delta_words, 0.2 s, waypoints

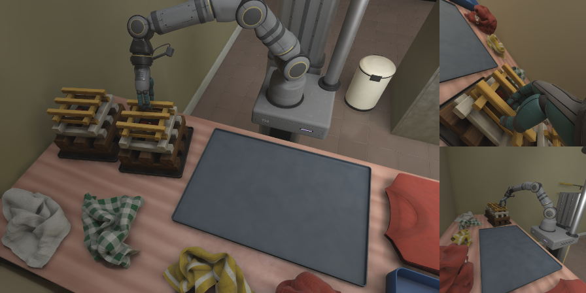R -241 603 635, 0 100 0, -14 0 -99, 24, tips 13 21 104, 18 57 105, 3 57 105. Base. Camera 790, -3 80 60, 100 3 0

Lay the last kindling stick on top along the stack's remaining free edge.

R right 0 open 3t500499500i499502500m500501500 B500500500
